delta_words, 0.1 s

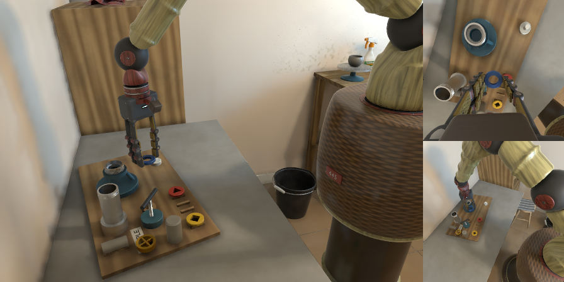R -193 431 757, 1 100 0, 70 -1 71, 46. Base. Camera 1441, -1 46 89, 100 2 0

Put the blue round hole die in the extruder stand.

R left 42 up 4 away 20 ccw 9 close 3 B500500500
